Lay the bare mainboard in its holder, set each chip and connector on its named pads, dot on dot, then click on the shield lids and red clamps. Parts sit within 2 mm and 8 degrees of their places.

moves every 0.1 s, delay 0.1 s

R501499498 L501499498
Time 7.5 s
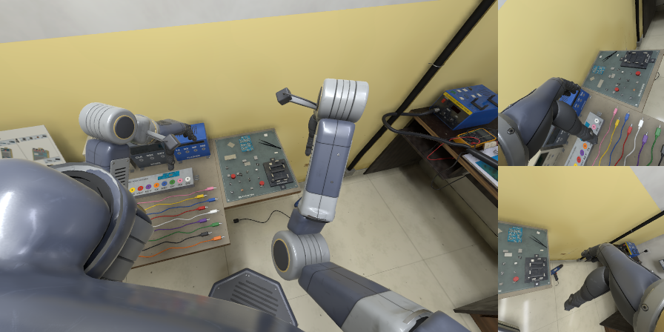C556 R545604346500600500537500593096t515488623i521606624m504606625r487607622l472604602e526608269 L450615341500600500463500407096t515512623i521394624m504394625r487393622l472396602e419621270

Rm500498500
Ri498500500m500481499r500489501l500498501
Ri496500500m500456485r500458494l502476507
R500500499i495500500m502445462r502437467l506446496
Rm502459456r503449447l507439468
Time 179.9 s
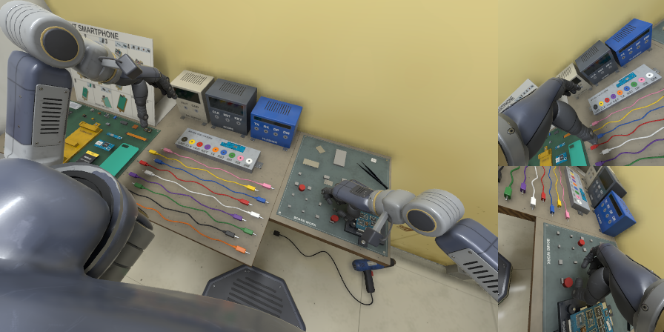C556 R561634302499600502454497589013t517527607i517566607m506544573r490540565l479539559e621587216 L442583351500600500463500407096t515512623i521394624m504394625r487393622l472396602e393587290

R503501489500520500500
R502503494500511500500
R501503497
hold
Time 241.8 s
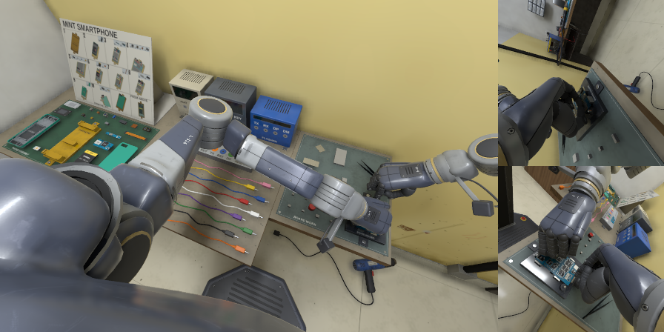C556 R590627310500600500402500522000t521544581i518548625m506544575r490540566l477538559e627562233 L579635296528588538412508547000t517461606i519449607m506456568r490459561l479460555e476577331

R500503494
R501505493
R501507493
R500506495
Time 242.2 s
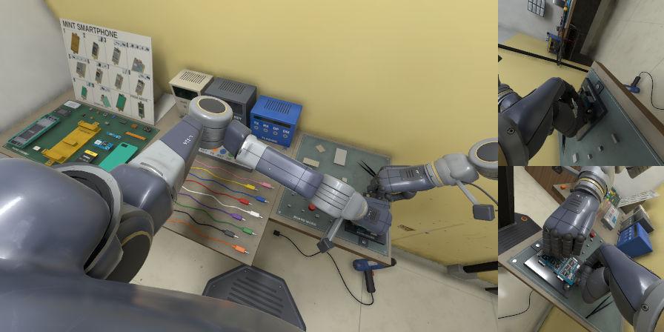C556 R590629307500600500402500522000t521544581i518548625m506544575r490540566l477538559e627563231 L579635296528588538412508547000t517461606i519449607m506456568r490459561l479460555e476577331

R499504498
hold
hold
hold
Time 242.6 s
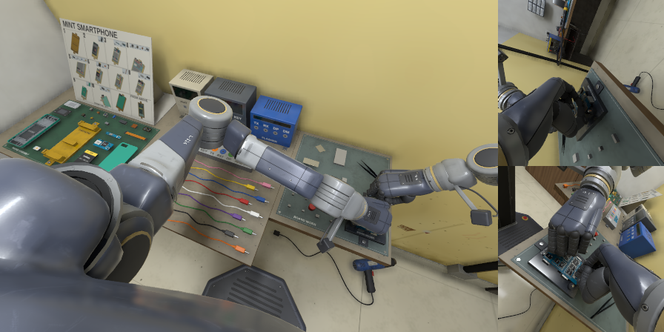C556 R591631307500600500402500522000t521544581i518548625m506544575r490540566l477538559e627564231 L579635296528588538412508547000t517461606i519449607m506456568r490459561l479460555e476577331

hold
hold
hold
hold
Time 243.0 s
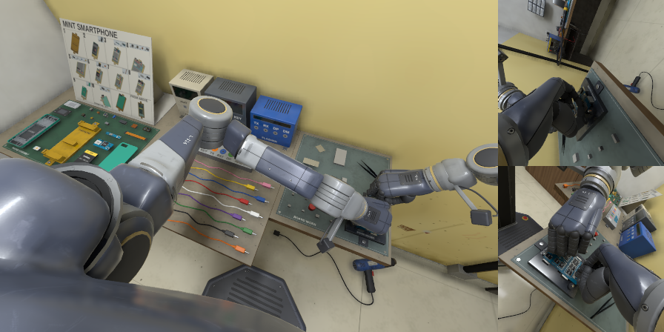C556 R591631307500600500402500522000t521544581i518548625m506544575r490540566l477538559e627564231 L579635296528588538412508547000t517461606i519449607m506456568r490459561l479460555e476577331

R498499500 Li500501499
hold
hold
hold
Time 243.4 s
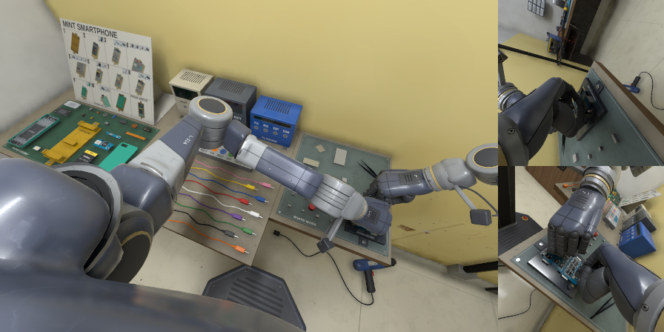C556 R590631307500600500402500522000t521544581i518548625m506544575r490540566l477538559e627564231 L579635296528588538412508547000t517461606i519449607m506456568r490459561l479460555e476577331

hold
hold
hold
hold
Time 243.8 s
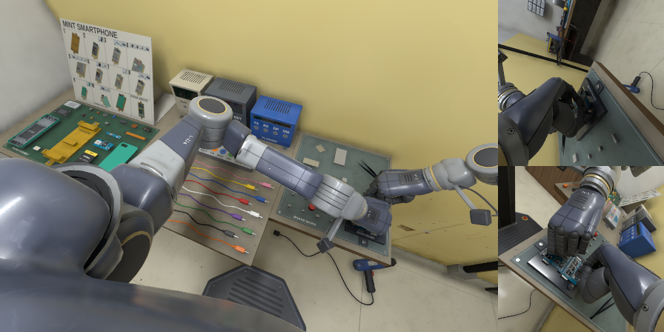C556 R590631307500600500402500522000t521544581i518548625m506544575r490540566l477538559e627564231 L579635296528588538412508547000t517461606i519449607m506456568r490459561l479460555e476577331

hold
hold
hold
hold
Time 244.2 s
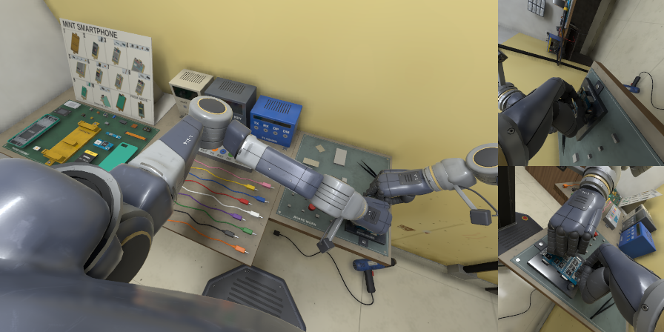C556 R590631307500600500402500522000t521544581i518548625m506544575r490540566l477538559e627564231 L579635296528588538412508547000t517461606i519449607m506456568r490459561l479460555e476577331

hold
hold
hold
hold
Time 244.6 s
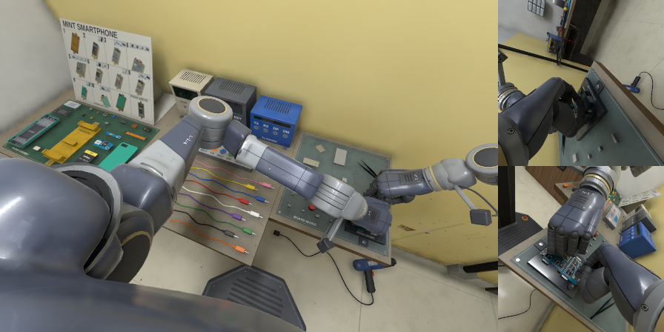C556 R590631307500600500402500522000t521544581i518548625m506544575r490540566l477538559e627564231 L579635296528588538412508547000t517461606i519449607m506456568r490459561l479460555e476577331

hold
hold
hold
hold
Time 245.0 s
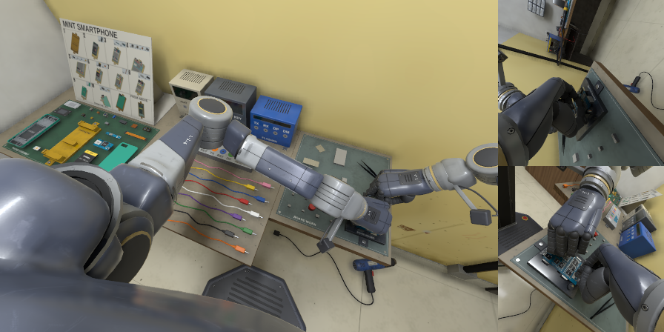C556 R590631307500600500402500522000t521544581i518548625m506544575r490540566l477538559e627564231 L579635296528588538412508547000t517461606i519449607m506456568r490459561l479460555e476577331

hold
hold
hold
hold
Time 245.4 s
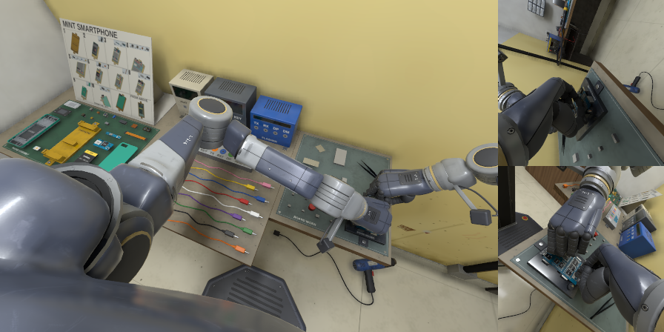C556 R590631307500600500402500522000t521544581i518548625m506544575r490540566l477538559e627564231 L579635296528588538412508547000t517461606i519449607m506456568r490459561l479460555e476577331

hold
hold
hold
hold
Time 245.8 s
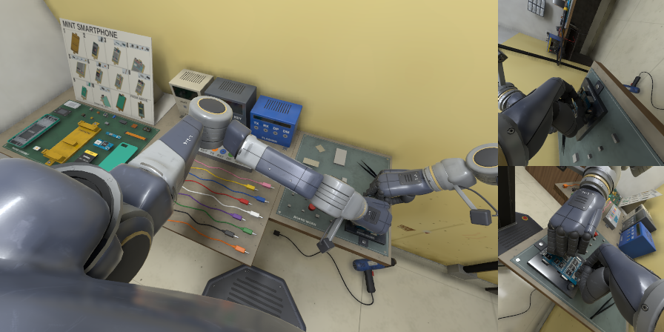C556 R590631307500600500402500522000t521544581i518548625m506544575r490540566l477538559e627564231 L579635296528588538412508547000t517461606i519449607m506456568r490459561l479460555e476577331

hold
hold
hold
hold
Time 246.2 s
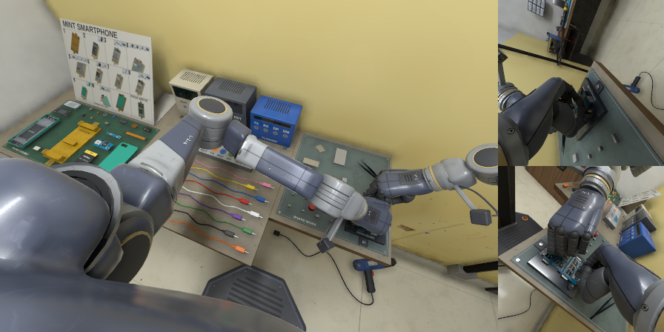C556 R590631307500600500402500522000t521544581i518548625m506544575r490540566l477538559e627564231 L579635296528588538412508547000t517461606i519449607m506456568r490459561l479460555e476577331

R499500499
R499501499
hold
R499501500
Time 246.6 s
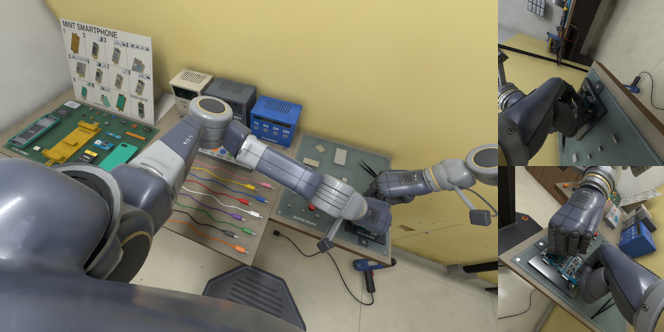C556 R590631307500600500402500522000t521544581i518548625m506544575r490540566l477538559e627564231 L579635296528588538412508547000t517461606i519449607m506456568r490459561l479460555e476577331

hold
R499500501
R500499502500501500500 Li500502499
R500499503
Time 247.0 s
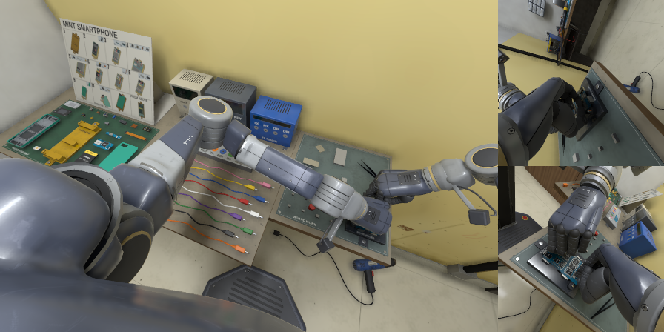C556 R591631307500600500402500522000t521544581i518548625m506544575r490540566l477538559e627565231 L579635296528588538412508547000t517461606i519449607m506456568r490459561l479460555e476577331

R499500504500502500500
R499500503
R500499502
R500499502e500496503
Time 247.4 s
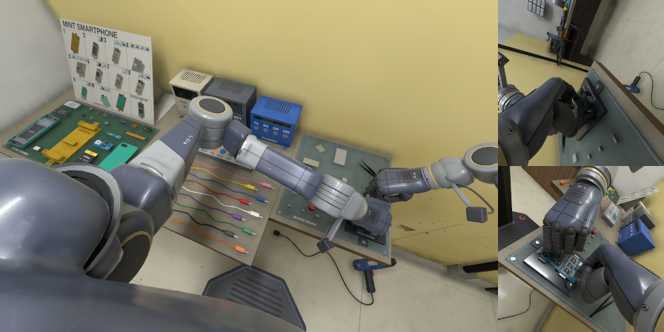C556 R591632309499600500403500524000t521544581i518548625m506544575r490540566l477538559e627565232 L579635296528588538412508547000t517461606i519449607m506456568r490459561l479460555e476577331

R499499501501501500500e500497502
hold
R499498499
R499497499
